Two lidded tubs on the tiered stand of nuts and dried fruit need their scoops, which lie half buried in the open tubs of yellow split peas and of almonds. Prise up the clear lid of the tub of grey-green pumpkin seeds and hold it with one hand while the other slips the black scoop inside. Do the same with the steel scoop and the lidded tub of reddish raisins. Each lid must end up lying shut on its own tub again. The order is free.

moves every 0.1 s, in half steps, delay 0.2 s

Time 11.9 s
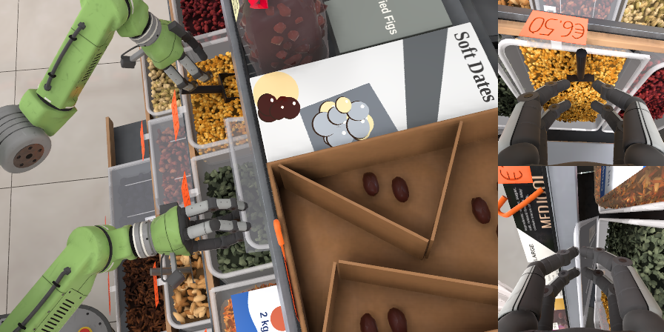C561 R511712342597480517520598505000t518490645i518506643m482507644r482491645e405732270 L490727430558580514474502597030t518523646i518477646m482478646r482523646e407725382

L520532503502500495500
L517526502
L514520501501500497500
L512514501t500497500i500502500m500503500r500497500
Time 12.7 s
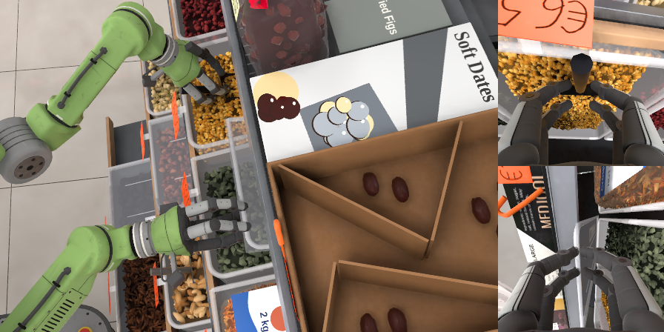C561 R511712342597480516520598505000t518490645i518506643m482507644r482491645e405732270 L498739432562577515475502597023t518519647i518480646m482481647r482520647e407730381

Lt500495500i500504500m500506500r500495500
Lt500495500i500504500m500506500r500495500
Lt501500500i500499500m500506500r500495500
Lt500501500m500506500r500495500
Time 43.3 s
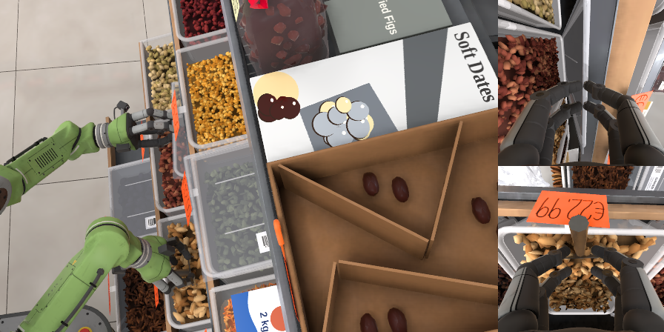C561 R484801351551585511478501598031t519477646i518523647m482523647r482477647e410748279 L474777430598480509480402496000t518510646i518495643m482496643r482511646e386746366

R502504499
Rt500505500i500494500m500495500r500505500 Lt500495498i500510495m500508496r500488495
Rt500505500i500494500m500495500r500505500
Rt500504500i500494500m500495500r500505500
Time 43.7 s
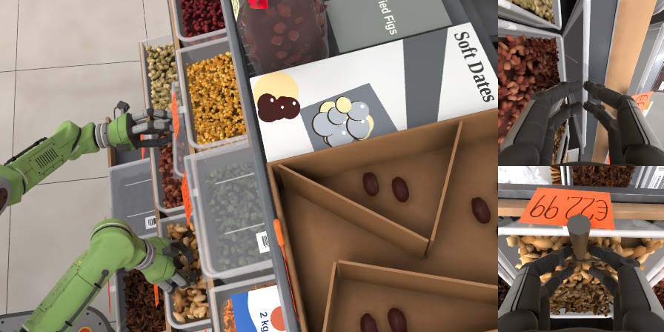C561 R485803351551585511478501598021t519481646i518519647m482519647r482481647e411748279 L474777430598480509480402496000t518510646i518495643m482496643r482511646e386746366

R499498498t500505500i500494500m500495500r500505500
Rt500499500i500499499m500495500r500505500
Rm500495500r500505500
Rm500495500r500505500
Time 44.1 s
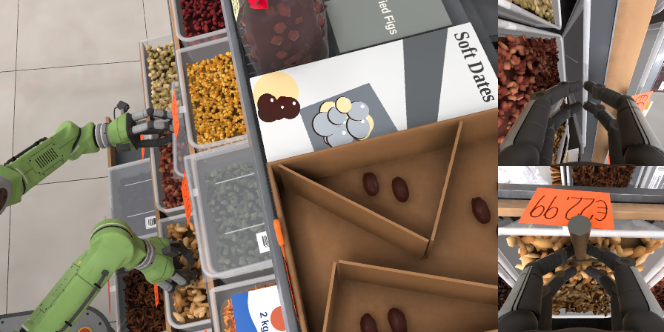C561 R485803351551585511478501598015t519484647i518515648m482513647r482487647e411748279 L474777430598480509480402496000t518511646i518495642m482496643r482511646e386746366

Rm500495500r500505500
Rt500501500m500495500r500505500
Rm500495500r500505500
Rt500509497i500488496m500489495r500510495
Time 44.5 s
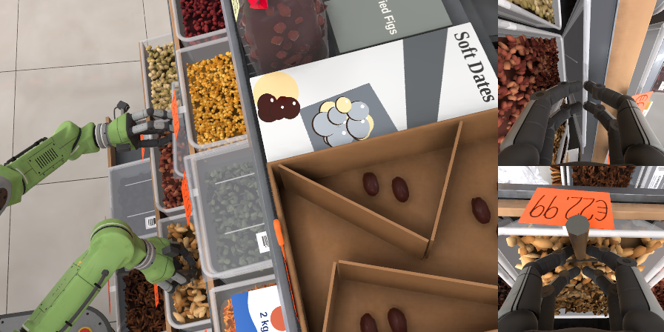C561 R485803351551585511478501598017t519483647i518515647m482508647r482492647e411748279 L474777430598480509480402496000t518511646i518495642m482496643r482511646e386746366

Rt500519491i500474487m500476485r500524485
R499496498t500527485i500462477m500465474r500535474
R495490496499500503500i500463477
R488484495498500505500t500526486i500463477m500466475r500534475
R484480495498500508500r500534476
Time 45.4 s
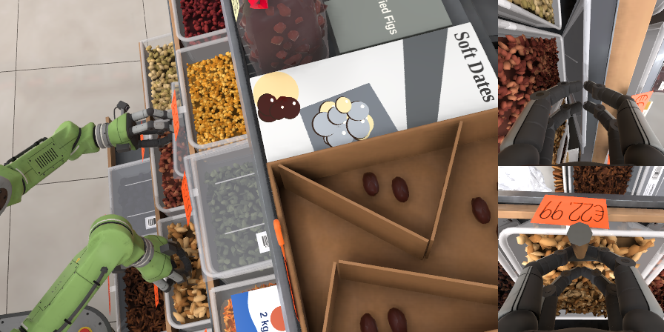C561 R482799350545589509478501597011t519486646i518513646m482505645r482495645e411747280 L474777430598480509480402496000t518511646i518495642m482496643r482511646e386746366

R471468493495500521500
R468462492496500518500 Li500510495
R466456491497500511500
R466450491499500503500
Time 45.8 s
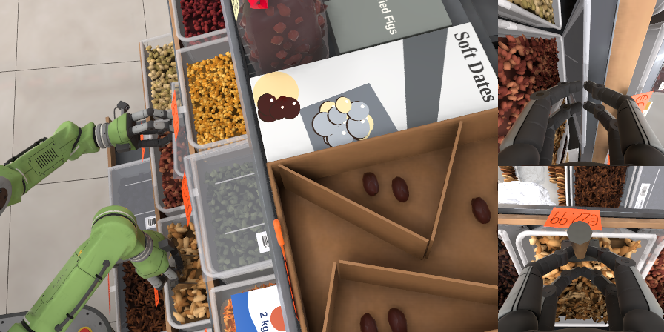C561 R476793349533594507478501597011t519486646i518513646m482505645r482495645e413743281 L474777430598480509480402496000t518511646i518495642m482496643r482511646e386746366

R464446492500500496500
R463444490501500490500
R460446490503500485500
R471462493502502487500
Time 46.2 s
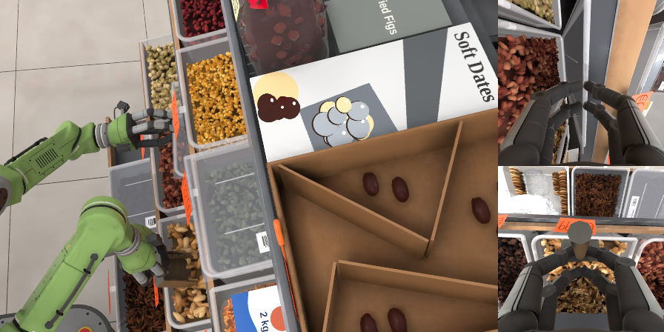C561 R469782348532594506477501597011t519486646i518513646m482505645r482495645e409741279 L474777430598480509480402496000t518511646i518495642m482496643r482511646e386746366

R488482495
hold
hold
hold
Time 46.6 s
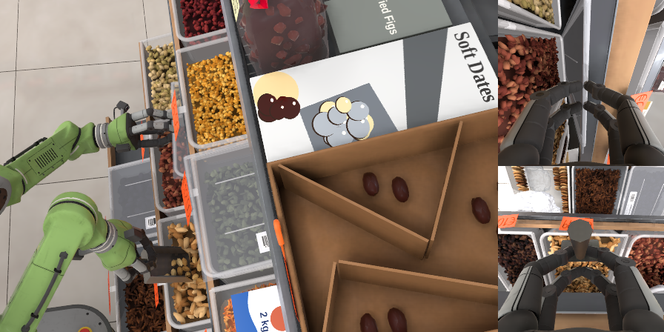C561 R465776346539592507478501598011t519486646i518513646m482505645r482495645e407741276 L473777430598480509480402496000t518511646i518495642m482496643r482511646e386746366

hold
hold
R496500497
hold
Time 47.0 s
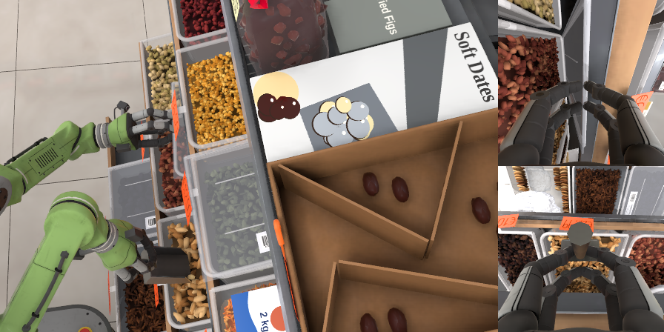C561 R465776347538592507478502598011t519486646i518513646m482505645r482495645e407741276 L474777430598480509480402496000t518511646i518495642m482496643r482511646e386746366

hold
hold
hold
hold
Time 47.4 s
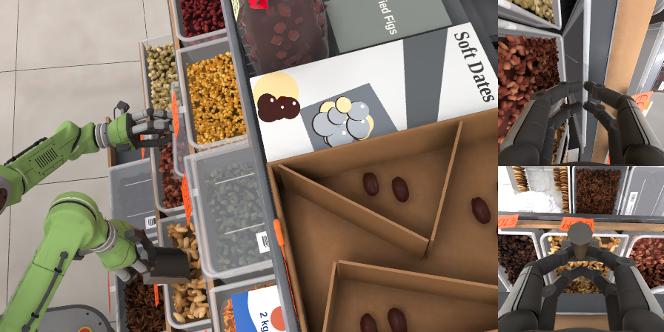C561 R465776347538592507478502598011t519486646i518513646m482505645r482495645e407741276 L474777430598480509480402496000t518511646i518495642m482496643r482511646e386746366

hold
hold
hold
hold
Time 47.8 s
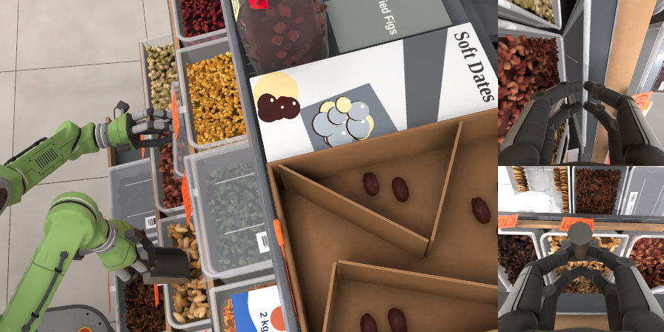C561 R465776347538592507478502598011t519486646i518513646m482505645r482495645e407741276 L474777430598480509480402496000t518511646i518495642m482496643r482511646e386746366

R495492525503494485500
R493486554505488472500e494506510
R489486567507484467500e493504513
R490492569507482467500
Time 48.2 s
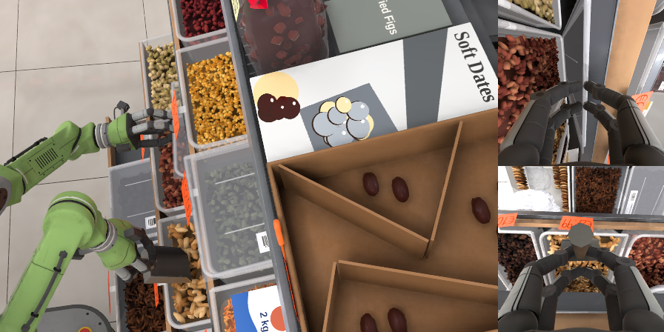C561 R464776350545589509475502597011t519486646i518513646m482505645r482495645e407742277 L474777430598480509480402496000t518511646i518495642m482496643r482511646e386746366

R489500572506478469500
R485508574505476472500
R486514576506474474500
R490518578507474476500
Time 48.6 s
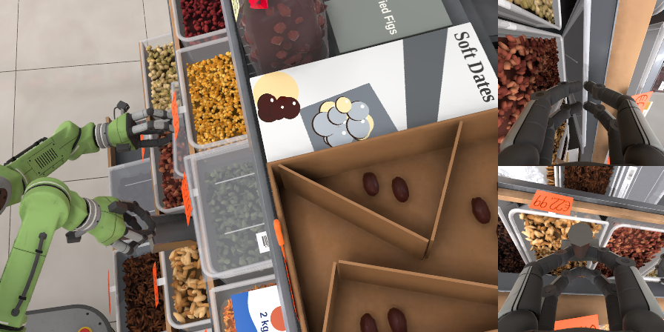C561 R463774364560578518465505593011t519486646i518513646m482505645r482495645e406743280 L474777430598480509480402496000t518511646i518495642m482496643r482511646e386746366

R495524583506478478500
R500528584507480480500
R509532579508484485500
R518536572505488488500
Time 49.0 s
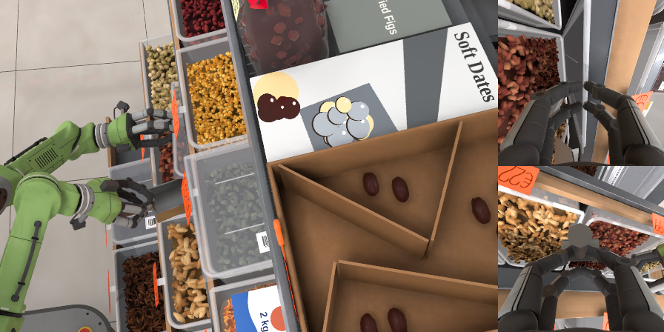C561 R462779384569564533450510586011t519486646i518513646m482505645r482495645e405746289 L474777430598480509480402496000t518511646i518495642m482496643r482511646e386746366

R532538563505492493500
R540538553504496495500
R544538544503498496500
R545536537
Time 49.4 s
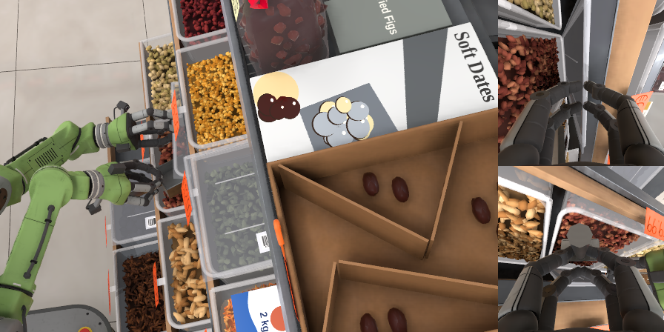C561 R467787400571558540444511582011t519486646i518513646m482505645r482495645e408745301 L474777430598480509480402496000t518511646i518495642m482496643r482511646e386746366

R546536530
R545536524501500502500
R537536518500500504500
R532534512497500506500
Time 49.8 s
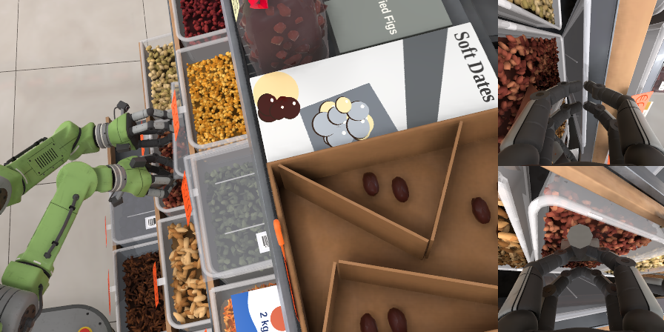C561 R477796408572556541444512582011t519486646i518513646m482505645r482495645e414741311 L474777430598480509480402496000t518511646i518495642m482496643r482511646e386746366

R524532507495500507500
R521530505496502509500
R516526505494502510500
R512518505495500507500t500520490i500471484m500473483r500527483
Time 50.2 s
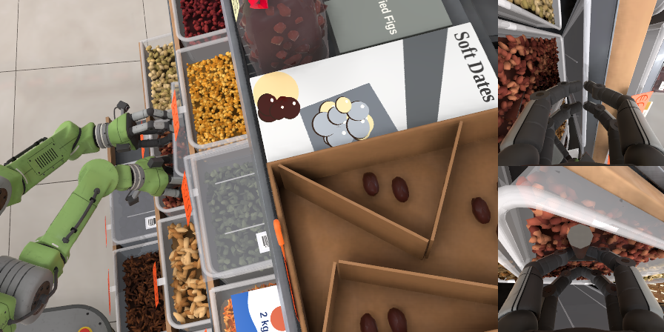C561 R483804411569561539444511582011t519486646i518513646m482505645r482495645e419735320 L474777430598480509480402496000t518511646i518495642m482496643r482511646e386746366

R507510501497500506500t500507497i500489496m500490495r500510495
Rt500499500i500501500m500501500r500499500
Rt500499500i500501500m500501500r500499500
R498498496t500499500i500502500m500501500r500499500
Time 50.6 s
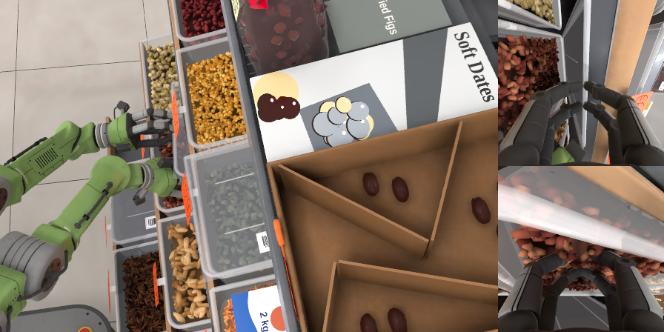C561 R486808413566566537444511582013t519485646i518514646m482505646r482494645e422729326 L474778430598480509480402496000t518511646i518495642m482496643r482511646e386746366

Rt500498500i500501500m500501500r500499500
Rt500495500i500504500m500506500r500494500
Rm500511500r500489500
Rt500498500m500511500r500489500
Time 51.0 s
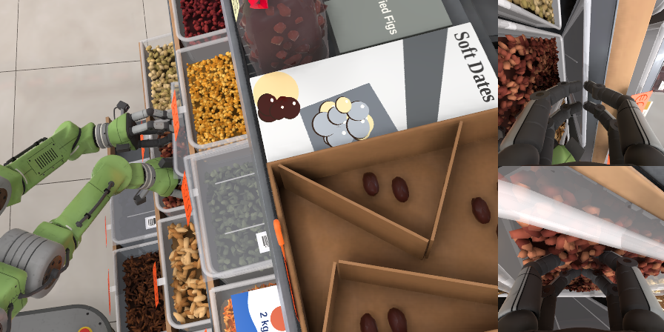C561 R486808413566566537444511582017t519483646i518516646m482508646r482492646e422729326 L474777430598480509480402496000t518511646i518495642m482496643r482511646e386746366

Rr500492501
Rm500504501
hold
Rm500501500r500499500
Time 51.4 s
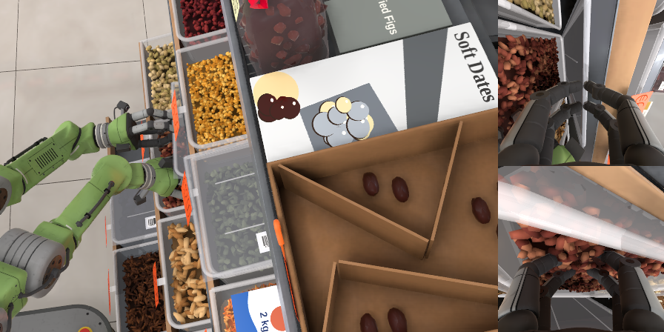C561 R486808413566566536444511582024t519480646i518520647m482518646r482481646e422729326 L474777430598480509480402496000t518511646i518495642m482496643r482511646e386746366

R498496496m500501500
hold
R498496496
hold
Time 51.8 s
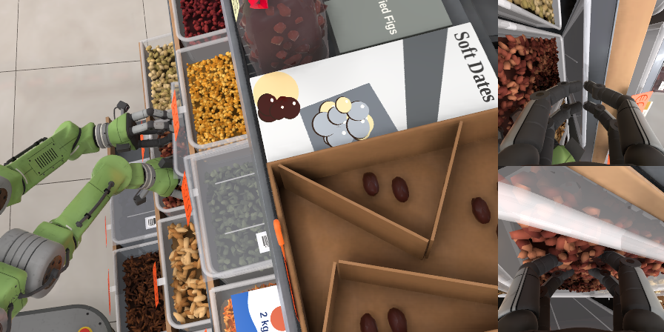C561 R486808412566566536444511582024t519480646i518520647m482520647r482480647e422729326 L474777430598480509480402496000t518511646i518495642m482496643r482511646e386746366

hold
hold
hold
R486484491
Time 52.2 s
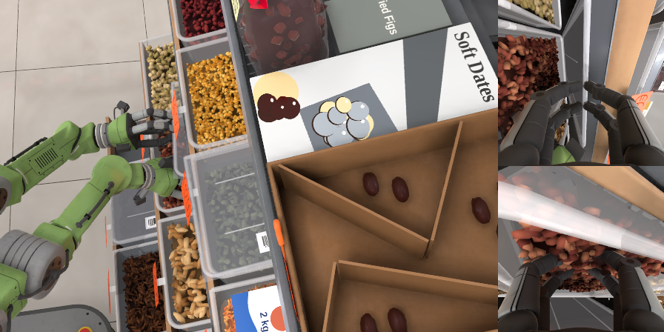C561 R486808412566566536444511582024t519480646i518520647m482520647r482480646e422729326 L474777430598480509480402496000t518511646i518495642m482496643r482511646e386746366

R473470483
R464466476
R462460475
R453452471e470518453 Le501502502
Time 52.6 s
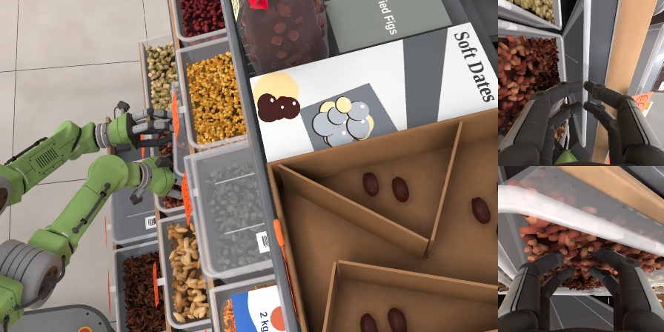C561 R482804411566566536444511582024t519480646i518520647m482520647r482480646e418735318 L474778430598480509480402496000t518511646i518495642m482496643r482511646e386746366

R443446467
R438442465
R443444465
R463462477 Le498508496
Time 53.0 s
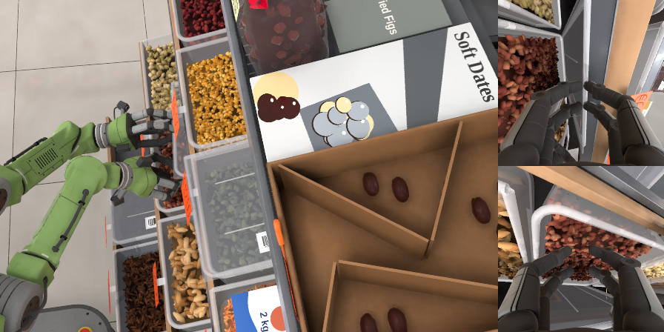C561 R472794404566566537444510582024t519480646i518520647m482520647r482480646e411740306 L474777430597480509480402496000t518511646i518495642m482496643r482511646e386746366

Re494498494 Le495516491
Le494520489
hold
R486492483500502500500 L487510493501498502500
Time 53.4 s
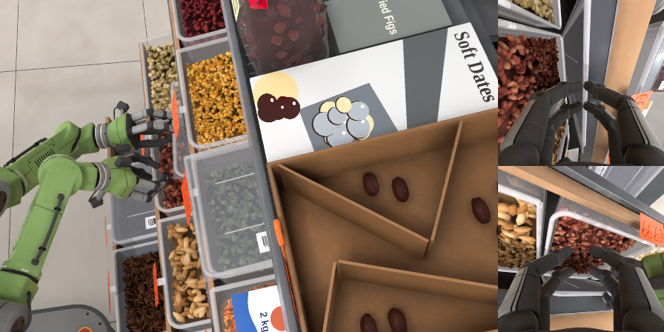C561 R465788401566566537444510582024t519480646i518520647m482520647r482480646e409741302 L473778430598480509480402496000t518511646i518495642m482496643r482511646e386748365

R462474459500504500500 L470526482500498504500
R450470441499504503500 L459538474500496504500
R448474433499504503500 L456540474500494504500
R450480429499506503500e481502440 L463540477497496506500
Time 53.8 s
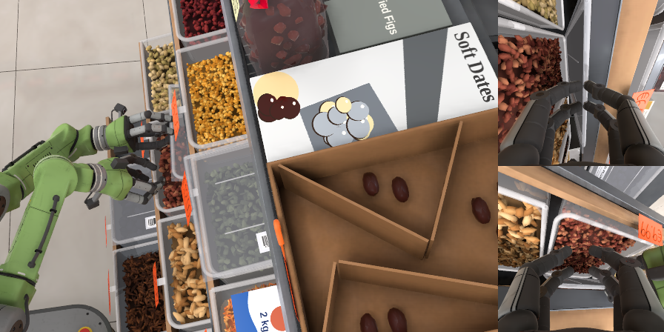C561 R460785396566566535445510583024t519480646i518520647m482520647r482480646e406742295 L470782428598482510482402497000t518511646i518495642m482496643r482511646e384750361

R453482430499506503500 L472538481496496509500
R464486451 L478538485495496512500m500509495
R485496476 L481538485495498512500
R496498493500502500500 L483534484493498513500
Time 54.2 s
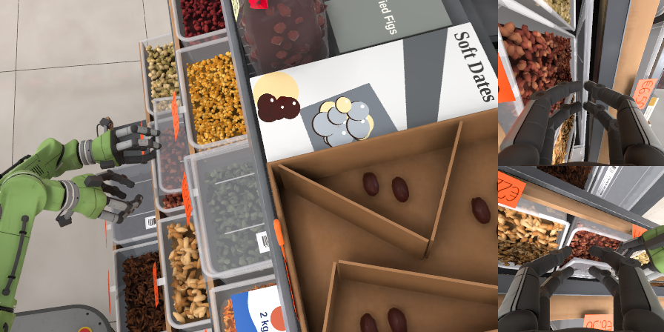C561 R450781381565568533447509585024t519480646i518520647m482520647r482480646e403743283 L462791424598487514487401498000t518511646i518495643m482495643r482510646e383749358

L483536484494496515500
L487526489497498511500
Lm500511494r500491496
hold
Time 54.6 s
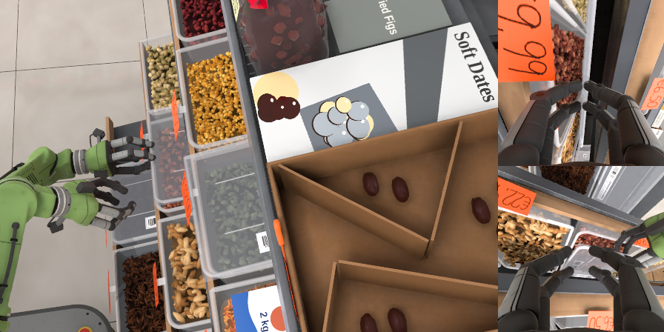C561 R449780380566568533448509585024t519480646i518520647m482520647r482480646e403743282 L459798421599496516496400502000t518511646i518495643m482494643r482510645e383749355

Le494528472
Le494528472
L499498498498500501500
hold
R500500500
hold
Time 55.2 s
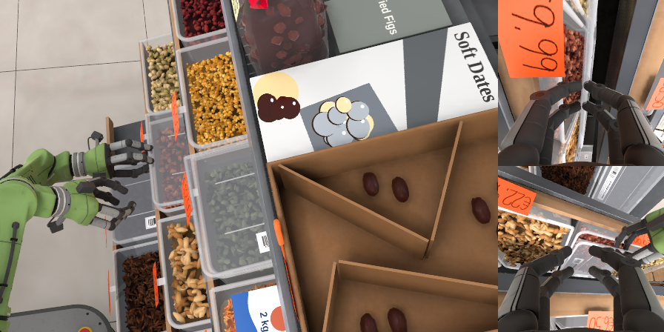C561 R449780380566568533448509585024t519480646i518520647m482520647r482480646e403743282 L458799421599498516498400503000t518511646i518495643m482494643r482510645e383749355

hold
R499498494t500499501i500502500m500501500r500498500 L501500497
R501496477500502500500t500493501i500507500m500507500r500493500 L501508497501500502500
R502492458499504503500t500488500i500513500m500513500r500487500 L499514498502500504500m500513493r500492497
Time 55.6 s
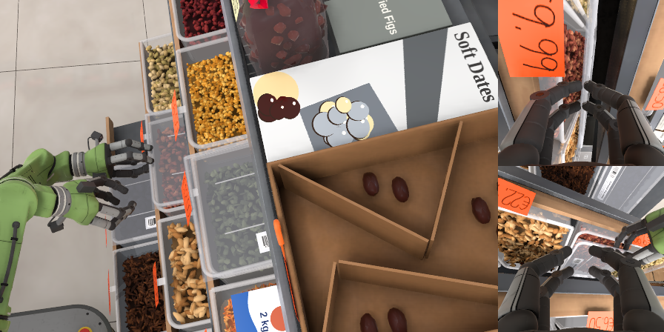C561 R449780380566568533448509585024t519480646i518520647m482520647r482480646e403743282 L458799421599498516498400503000t518511646i518495643m482494643r482510645e383749355

R504488448499506503500t499486500i500514500m500514500r500486500 L499516498500500504500
R504488448499506503500 L498514496500500504500
R502490449499506503500 L495514496502498504500
R503490451499504503500t500499500 L496512497502498504500
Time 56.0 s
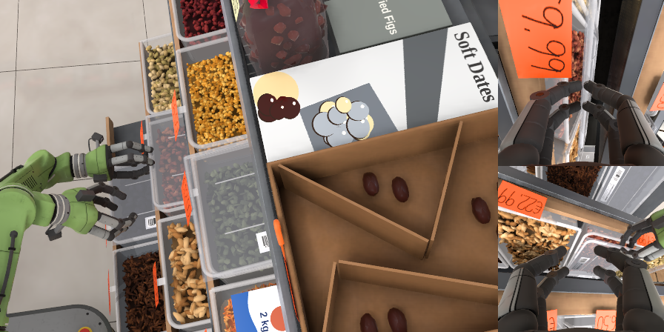C561 R450779372566569531450509586049t519467647i518532647m482532647r482468647e402743275 L459803421599500516500400503000t518511646i518495643m482494643r482510645e383750356

R504488448499504503500 L497510499
R504488452499506503500 L497510499501500502500
R503494471 L499510498
R500498491 L502510499503500501500t500496498i500508495m500509495r500493498
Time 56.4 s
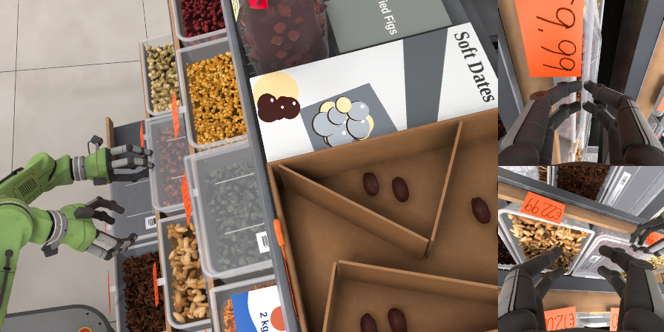C561 R451776361565571528453508588055t518464647i518535647m482535647r482465647e402743266 L458805420599501517501400502000t518511646i518495643m482494643r482510645e383750357

L502508499t500499500i500503499m500503499r500498500
Lt500501500i500499500m500499500r500499500
L500500500i500499500m500499500r500501500
L497498499t500502500i500499500m500498500r500502500
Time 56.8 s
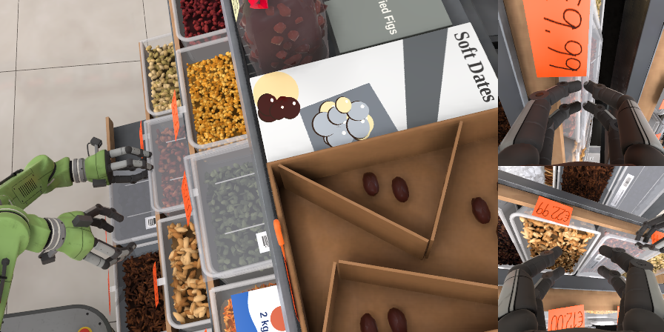C561 R451776358565571527454508588055t518464647i518535647m482535647r482465647e401743266 L457807420598501517501400500001t518511645i518494643m482494643r482511645e383751357

R501500497 L486498496498500505500
L476496493499500510500
L477486494499500512500
L485478497499500510500i500501499
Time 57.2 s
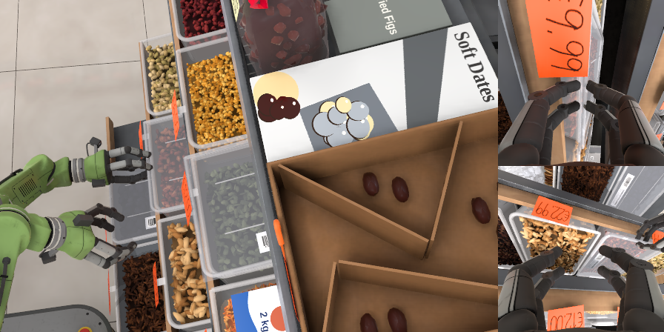C561 R451776359565571527454508588055t518464647i518535647m482535647r482465647e402743266 L455807420598504517504400501005t518513646i518492644m482491644r482513646e383750355

L499480498499500507500
L512484501500500504500
L514490501i500502499
L513494502m500502500
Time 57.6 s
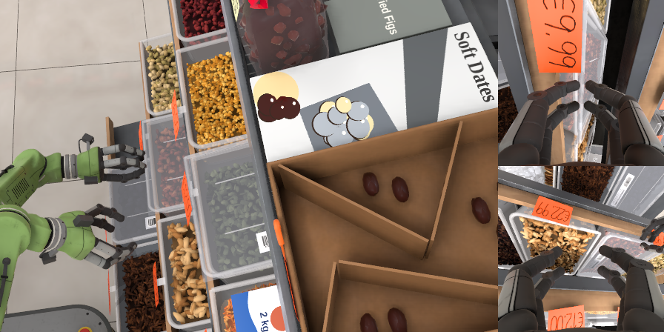C561 R451776358565571527454508588055t518464647i518535647m482535647r482465647e402743266 L454804419598511517511401502007t518513646i518491644m482491644r482513646e383747351

L511496503500500500500m500502499
L510496501i500503499
hold
L499498498i500502499
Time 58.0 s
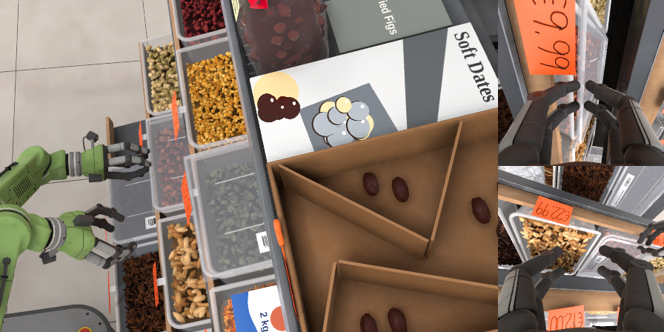C561 R451776359565571527454508588055t518464647i518535647m482535647r482465647e402743266 L456803420598512517512401502006t518513646i518491644m482491644r482513646e382747351

L486500496
L477502494
Re500502500 L482502496e504488503
Lm500500501
